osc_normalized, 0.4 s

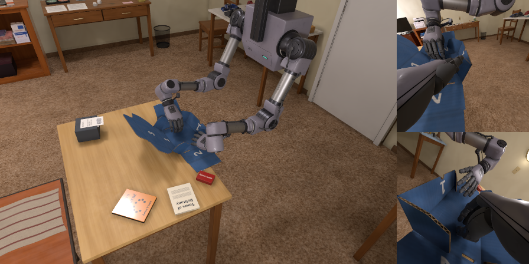R 512 -56 779, -1 15 -99, -5 99 15, 11, tips 15 34 124, 22 60 125, 5 60 125, -12 61 122, -31 61 109. L 421 146 772, -43 -17 -89, -24 97 -7, 30, tips 56 -104 74, 30 -143 97, 5 -154 101, -20 -145 97, -44 -122 85. Base. Camera 970 992 1702, -38 -67 -64, -88 47 2

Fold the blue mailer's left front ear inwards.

[0.000, 0.000, 0.000, 0.000, 0.000, 0.000, 0.45, 0.000, 0.007, 0.003, 0.000, 0.000, 0.000, 0.000, 0.000, 0.000, 0.000, 0.000, 0.000, 0.000, 0.000, 0.000, -0.034, 0.339, 0.009, -0.004, -0.200, 0.368, 0.38, 0.000, 0.000, 0.000, 0.000, 0.000, 0.000, 0.000, 0.000, 0.000, 0.000, 0.000, 0.000, 0.000, 0.000, 0.000, 0.000, 0.000, 0.000]
